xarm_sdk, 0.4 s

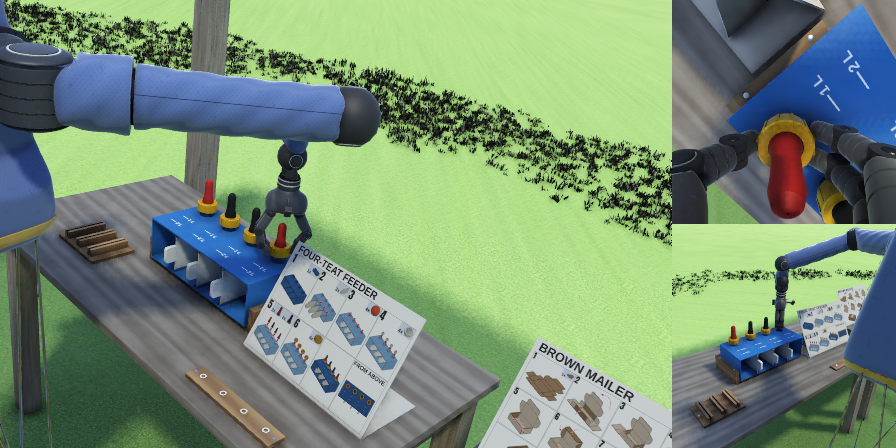R 761 -312 188, 0 0 -100, -58 81 0, 48, tips 0 -35 176, 15 36 178, -15 34 178. Base. Camera -664 -1280 1093, 79 45 -43, 55 -83 14
arm.set_servo_cartesian([761.0, -312.2, 188.2, 179.8, 0.1, -144.5])
arm.set_gripper_position(267)
arm.move_thumb(0.0, -35.3, 176.1)
arm.move_index(15.2, 36.1, 177.9)
arm.move_middle(-15.2, 34.1, 177.8)
base.move(0.0, 0.0, 0.0)

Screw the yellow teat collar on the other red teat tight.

arm.set_servo_cartesian([760.6, -313.1, 188.5, 179.8, -0.1, -189.9])
arm.set_gripper_position(184)
arm.move_thumb(0.0, -22.1, 172.4)
arm.move_index(15.2, 24.4, 175.3)
arm.move_middle(-15.2, 22.9, 175.2)
base.move(0.0, -0.1, 0.0)
